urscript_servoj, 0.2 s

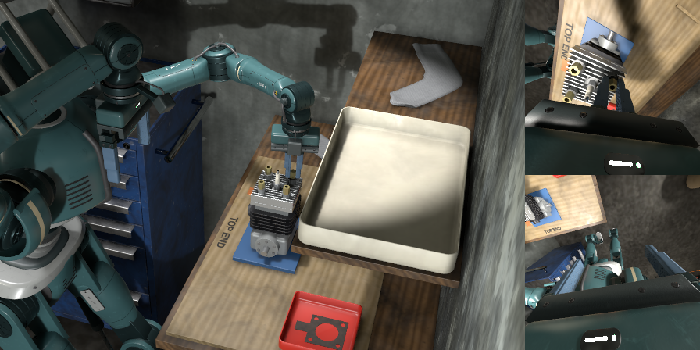R joints 164 32 -117 89 -31 110 -128, 310 -167 527, 0 0 -100, 0 -100 0, 110. L joints 99 51 -90 89 -84 97 -39, 503 286 222, 1 -1 -100, 98 22 1, 14. Torso joints 422. Base. Camera 799 -1071 1240, -21 77 -60, 96 29 3
servoj([2.8612, 0.5606, -2.0451, 1.5533, -0.5360, 1.9196, -2.2273]) # right
rq_move(0) # right
servoj([1.7264, 0.8934, -1.5640, 1.5620, -1.4715, 1.6885, -0.6742]) # left
rq_move(223) # left
set_torso([0.422])
set_base([0.000, 0.000, 0.0000])

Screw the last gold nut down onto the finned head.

servoj([2.8617, 0.5604, -2.0447, 1.5525, -0.5355, 1.9208, -2.2272]) # right
servoj([1.7097, 0.8933, -1.5418, 1.5606, -1.4781, 1.6992, -1.1018]) # left
rq_move(255) # left
set_base([0.000, 0.000, 0.0001])
